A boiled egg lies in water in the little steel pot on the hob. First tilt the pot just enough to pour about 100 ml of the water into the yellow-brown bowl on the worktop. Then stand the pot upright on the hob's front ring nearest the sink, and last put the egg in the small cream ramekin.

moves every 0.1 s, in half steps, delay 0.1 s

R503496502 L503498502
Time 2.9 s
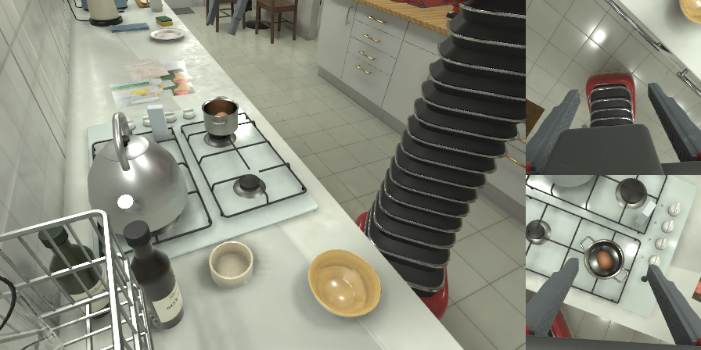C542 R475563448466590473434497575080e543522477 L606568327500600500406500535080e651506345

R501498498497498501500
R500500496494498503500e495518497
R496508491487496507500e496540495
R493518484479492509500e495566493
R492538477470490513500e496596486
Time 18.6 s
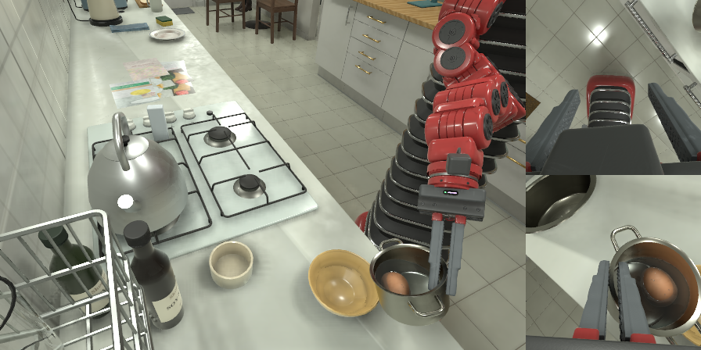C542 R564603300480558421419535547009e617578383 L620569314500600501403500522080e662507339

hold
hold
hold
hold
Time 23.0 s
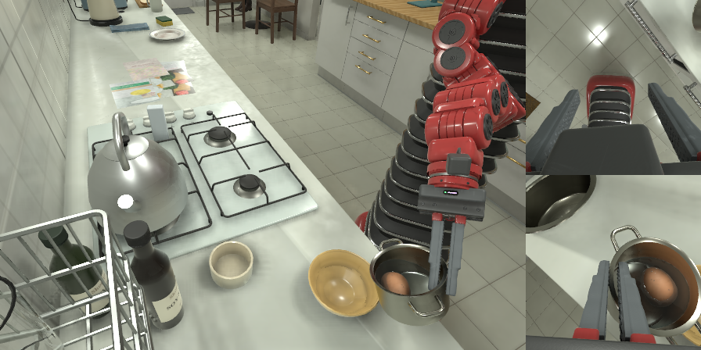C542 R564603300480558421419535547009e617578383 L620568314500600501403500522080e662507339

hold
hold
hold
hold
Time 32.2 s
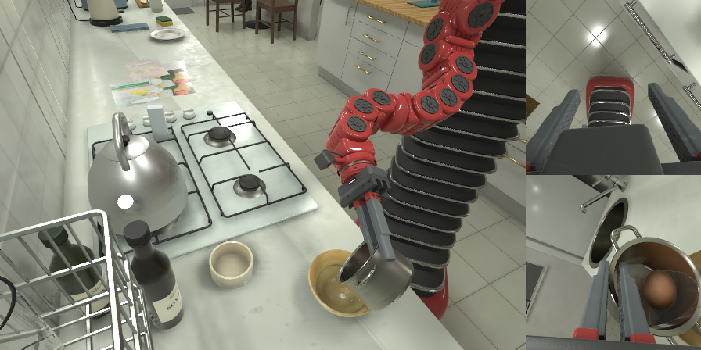C542 R548602311507524403457588519009e588589398 L620568314500600500403500522080e662507339

R512494495508500514500
R523494488518500526500
R534494480524500534500
R539496476527500538500
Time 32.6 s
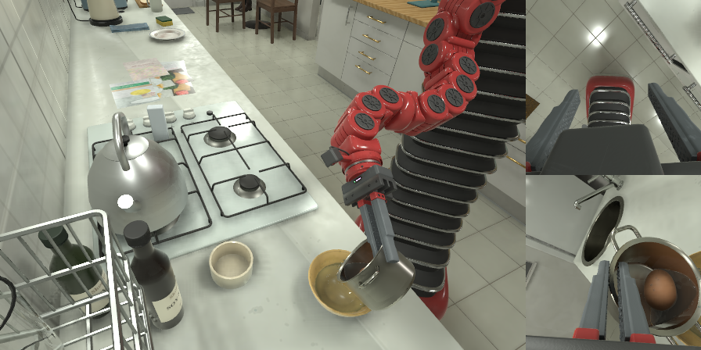C542 R549602310505530405450583524009e590588397 L620568314500600500403500522080e662507339

R536496477528500541500
R536498477529500542500
R533500477529500542500e557474461
R535502478528500541500e561470461
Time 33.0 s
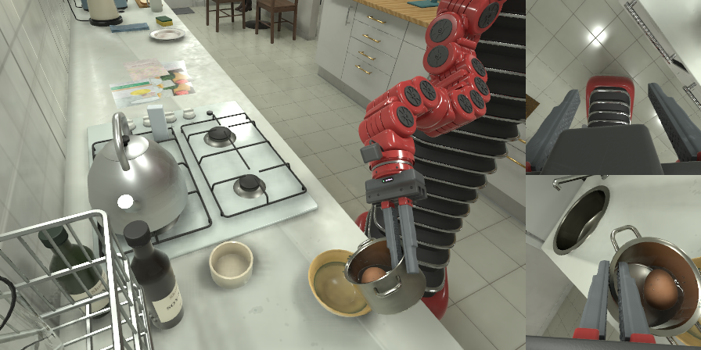C542 R555603306496546411433565536009e599584391 L620568314500600500403500522080e662507339

R531504481528500541500e560472463
R531504481529500542500
R530506483529500542500
R528506483528500541500
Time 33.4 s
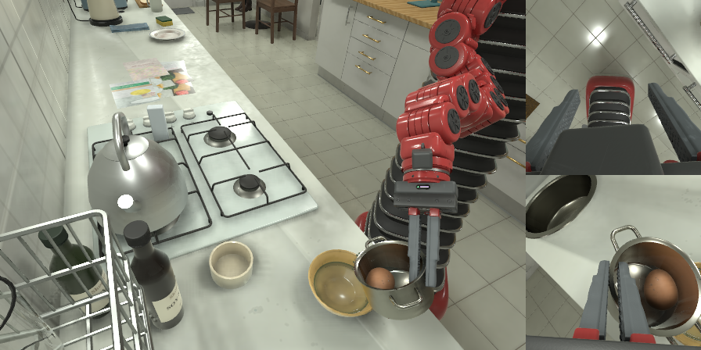C542 R560604302484557420420540545009e609580385 L620568314500600500403500522080e662507339

R519506490518500529500
hold
R504496500
hold
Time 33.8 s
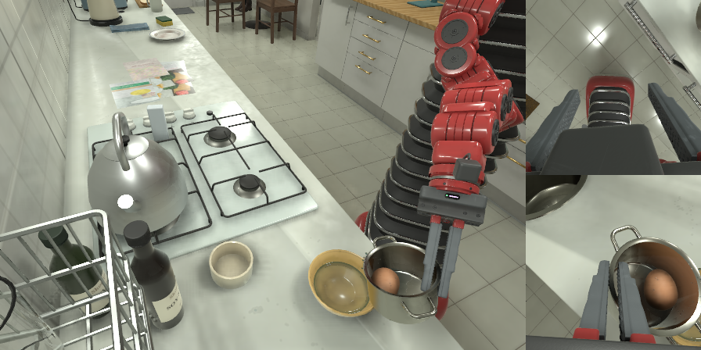C542 R563605300474562426416523549009e616580382 L620568314500600500403500522080e662507339

hold
R501496503502500501500
hold
hold
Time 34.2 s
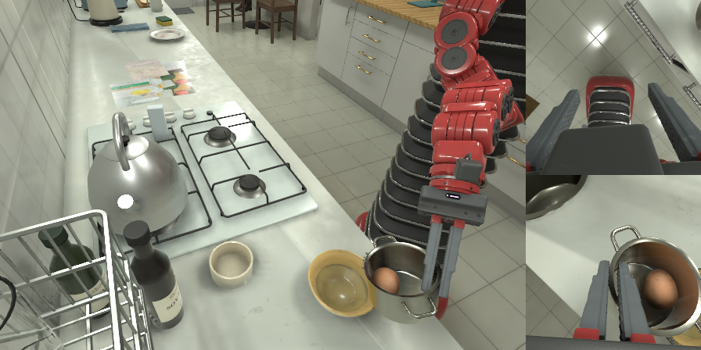C542 R563605300474562426416523549009e616580382 L620568314500600500403500522080e662507339

hold
hold
hold
hold
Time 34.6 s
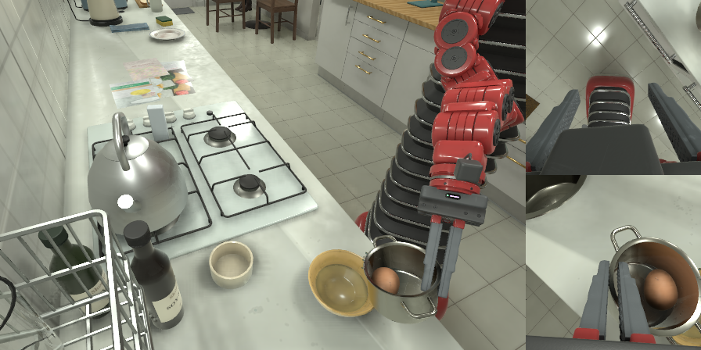C542 R563605300474563426416523549009e616580381 L620568314500600500403500522080e662507339

R501496503
hold
hold
hold
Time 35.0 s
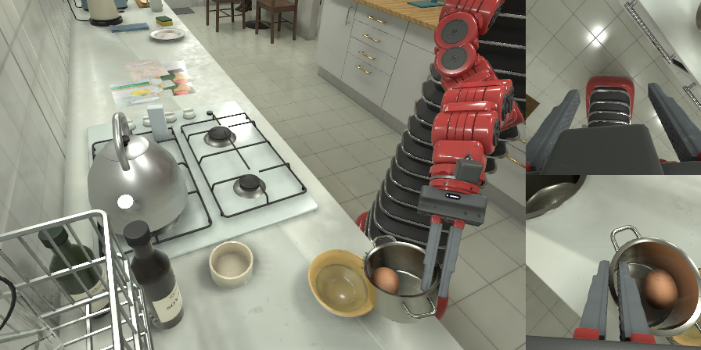C542 R562605300474563426416523549009e616580381 L620568314500600500403500522080e662507339

hold
hold
hold
hold
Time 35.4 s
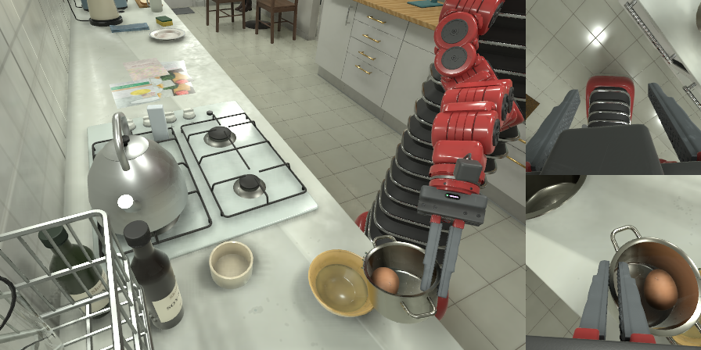C542 R562605300474563426416523549009e616580381 L620568314500600500403500522080e662507339

hold
hold
hold
hold
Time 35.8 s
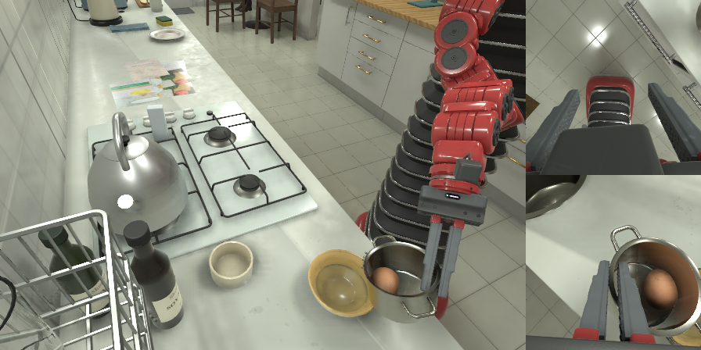C542 R562605300474563426416523549009e616580381 L620568314500600500403500522080e662507339

hold
hold
hold
R494496510503500504500e503492499
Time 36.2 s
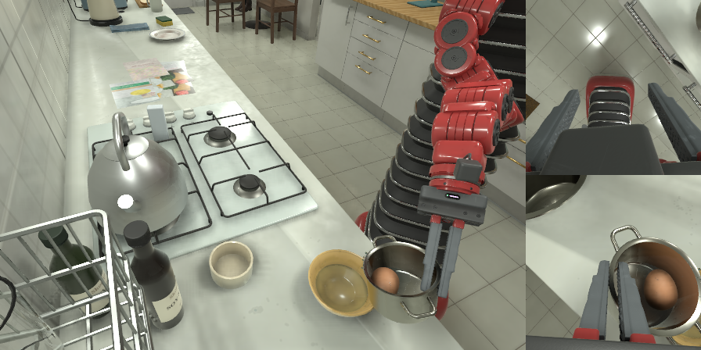C542 R562605300474563426416523549009e616580381 L620568314500600500403500522080e662507339

R488498521503500506500e506488501
R474500538508502514500e510488503
R460504555513504519500
R440506579518508526500
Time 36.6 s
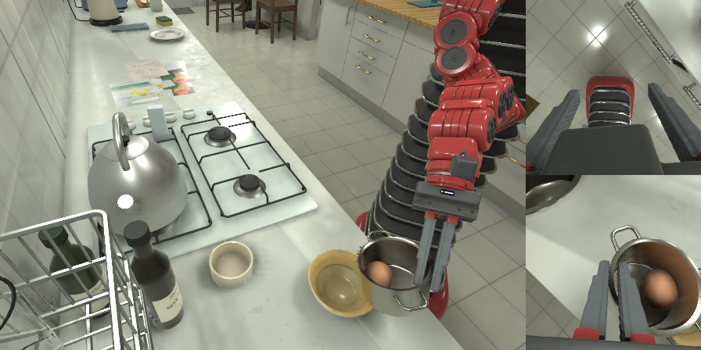C542 R560606304471563428415518549009e617578382 L620568314500600500403500522080e662507339

R425508596519510527500
R416508609519512524500
R414506612516512520500
R410502615512514516500
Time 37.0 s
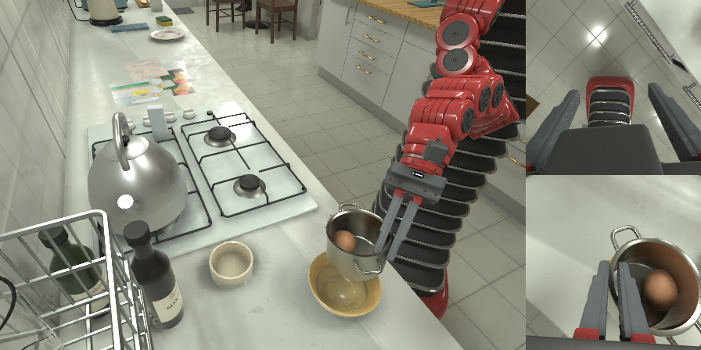C542 R548608319459566436416501555009e617581385 L620568314500600500403500522080e662507339

R410498615508514511500
R410500615506514506500
R410500615504516505500
R413500614504516505500
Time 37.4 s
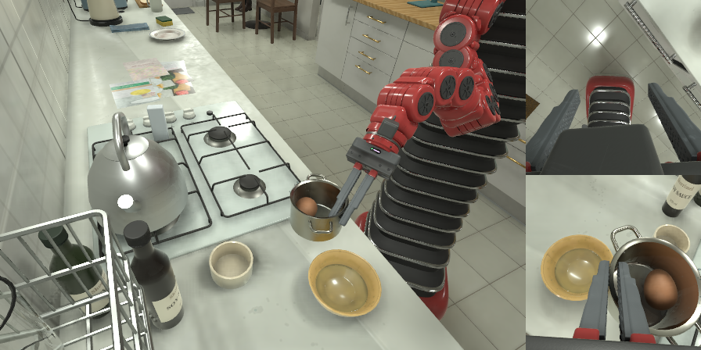C542 R533608337451566443421494561009e611584390 L620568314500600500403500522080e662507339

R414500612504516505500e440516537
R413500614504516505500
R414498612504516505500
R416498609503514504500
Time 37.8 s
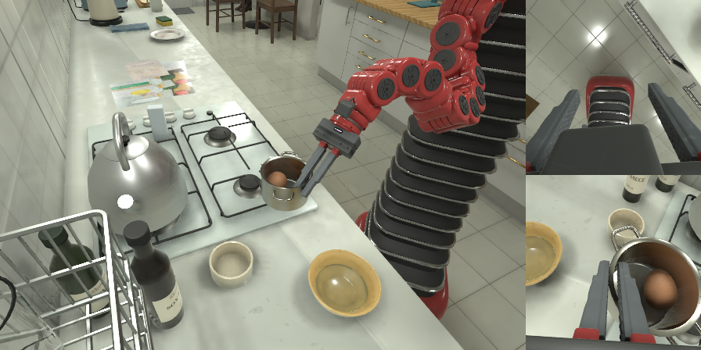C542 R519609355445566448427492567009e601586397 L620568314500600500403500522080e662507339

R421498604503514504500
R431506590503512502500
R447514574503510502500
R463524553
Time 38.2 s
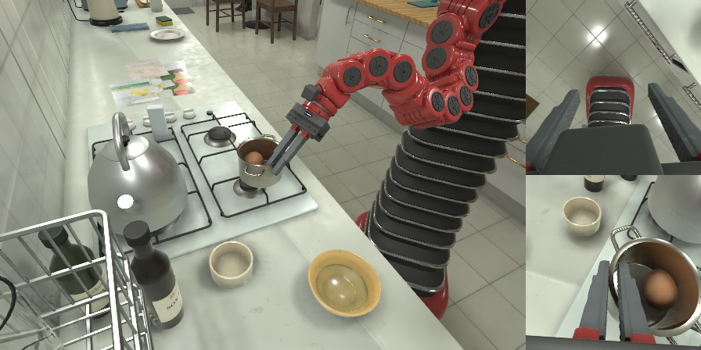C542 R506610371441566453432490572009e591587403 L620568314500600500403500522080e662507339

R476532539501504503500
R486532524
R493528517
R497518510
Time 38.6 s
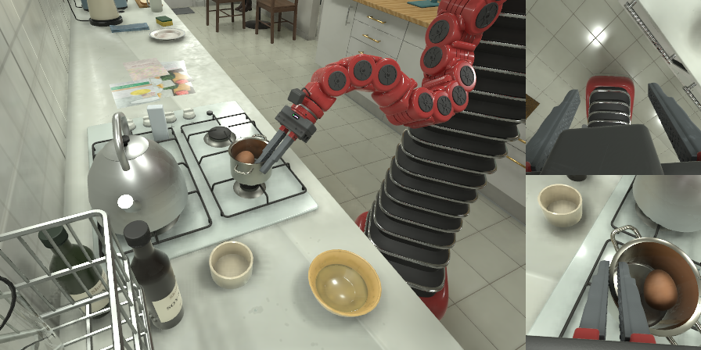C542 R501616377440566455433489574009e588590407 L620568314500600500403500522080e662507339

R499512506502500501515
hold
hold
hold
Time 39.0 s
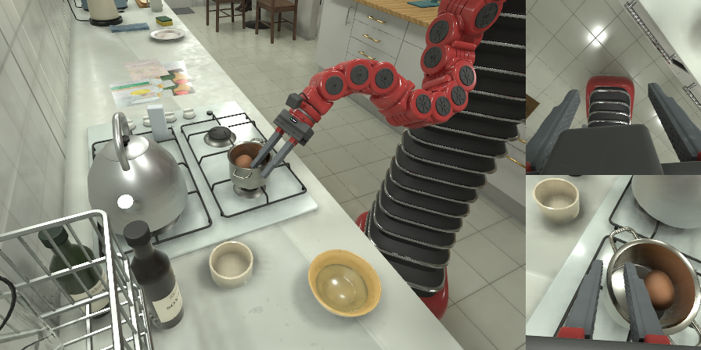C542 R500618378439566455434489574024e588591408 L620568314500600500403500522080e662507339

hold
R503488502501502498500
R503476502503502495500
R503454504505504491500
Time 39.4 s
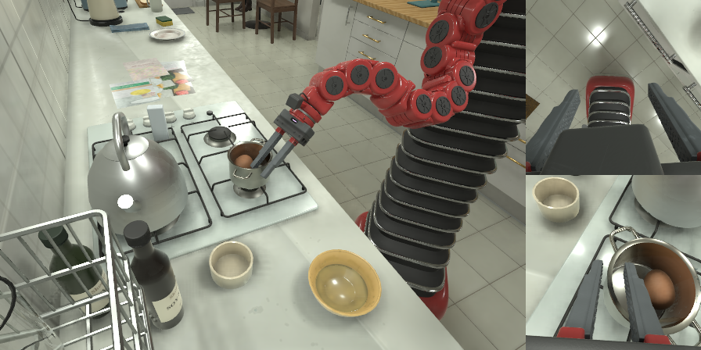C542 R501618378439566456434489574024e588591408 L620568314500600500403500522080e662507339

R501440507508504486500
R496448516514506480500
R490468526518508471500
R484488537521510466500e421438485
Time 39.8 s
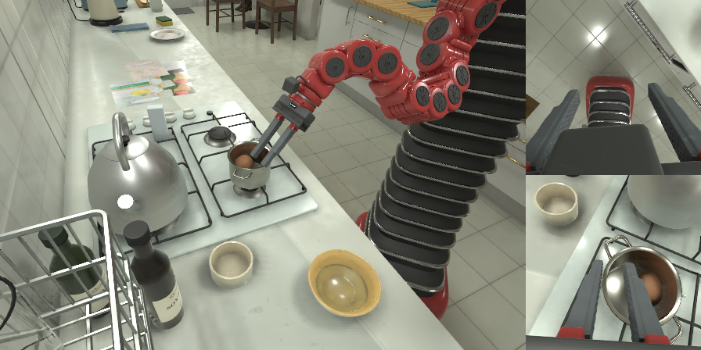C542 R500610379444573461435490575024e583585405 L620568314500600500403500522080e662507339

R483496543523510463500e418432486
R483496546523510463500e418428491
R484498544525510464500e420430496
R484496544524510465500e420430508 Le498490499
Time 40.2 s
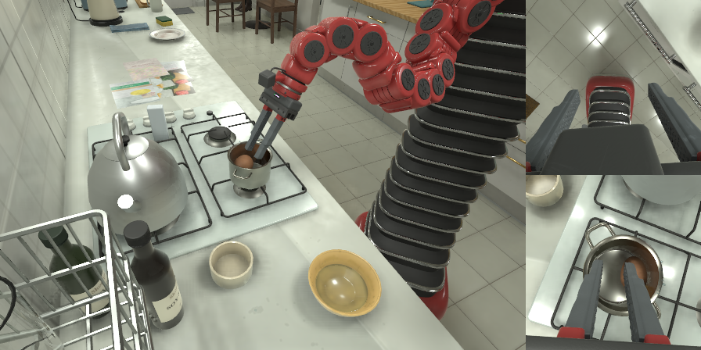C542 R497610385458587474438493578024e570574403 L620568314500600500403500522080e662507339

R486498541522510469500e427438516 Le500492500
R491514536516508475500e444460521
R494528527510504483500e464482523 Le496498500
R498538515e485500519
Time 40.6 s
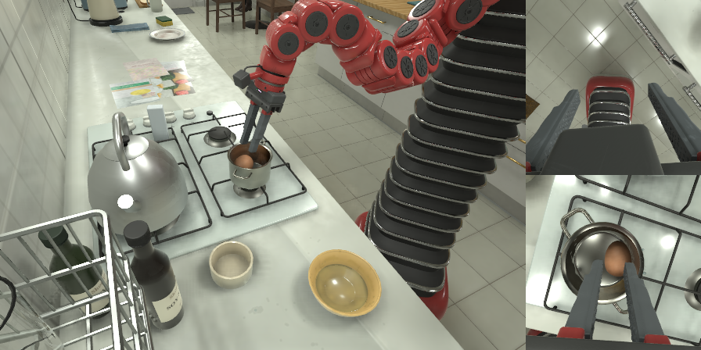C542 R494611392473596487441494580024e558564405 L620568314500600500403500522080e663506339

R500534509502500497500e497508514
R501522503e501506507
hold
hold
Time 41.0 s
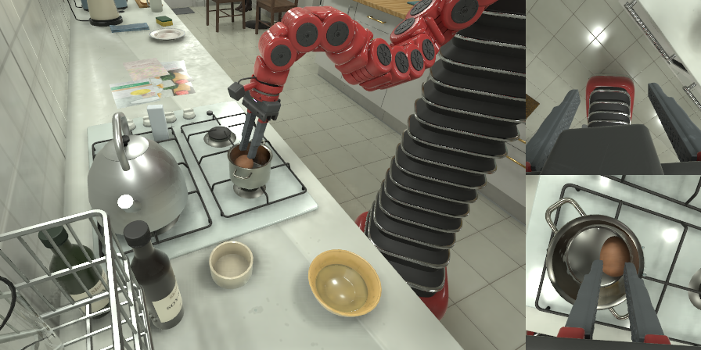C542 R494617393476597489441494580024e557565408 L620568314500600500403500522080e662506339

hold
hold
hold
hold
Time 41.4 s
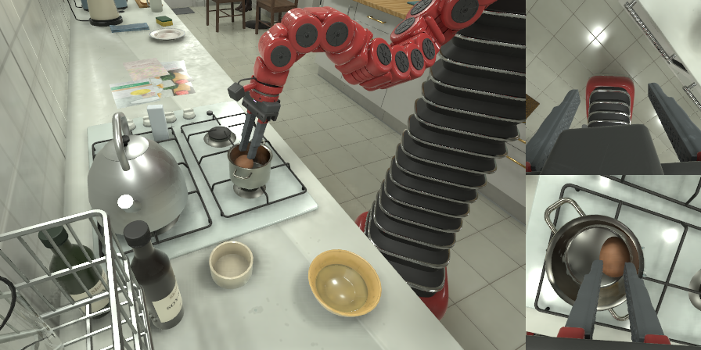C542 R494617393476596489441495580024e557565408 L620568314500600500403500522080e662506339

R504496500
R505496498
hold
R504496500
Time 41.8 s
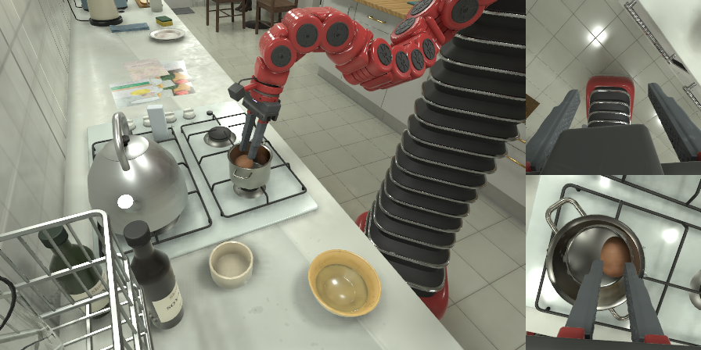C542 R494617393476596489441495580024e557565408 L620568314500600500403500522080e662506339

hold
hold
R497496496
R491498492
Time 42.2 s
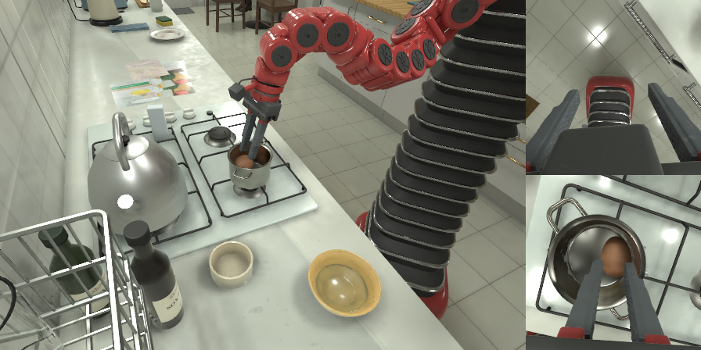C542 R494617393476596489441495580024e557565407 L620568314500600500403500522080e662506339

R486498488
R486500488
hold
hold
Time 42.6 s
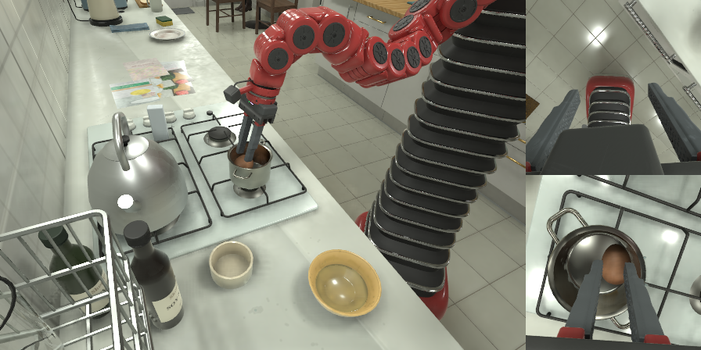C542 R492617391477597489441495580024e555564409 L620568314500600500403500522080e662506339

R500494500
hold
hold
hold
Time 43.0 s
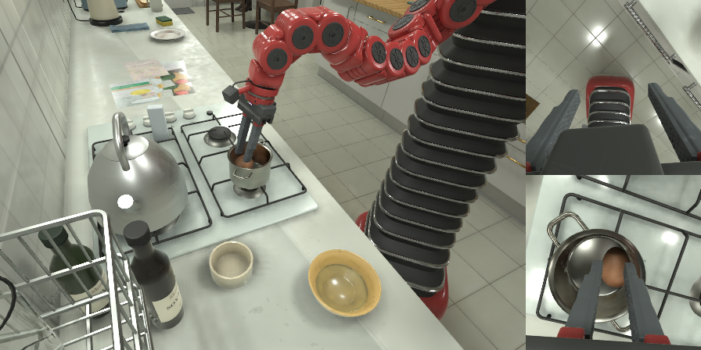C542 R491617390476597489441495580024e554564409 L620568314500600500403500522080e662506339

R502498501
R502502501
R503506502
R503506502
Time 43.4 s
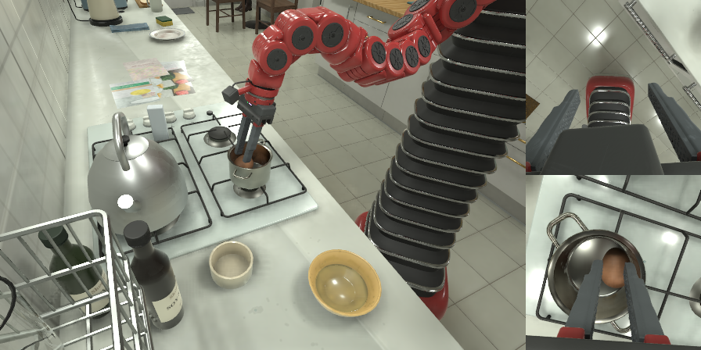C542 R491617390476596489441495580024e554564409 L620568314500600500403500522080e662506339

R503506502
R502504501
R502504501
R502504501
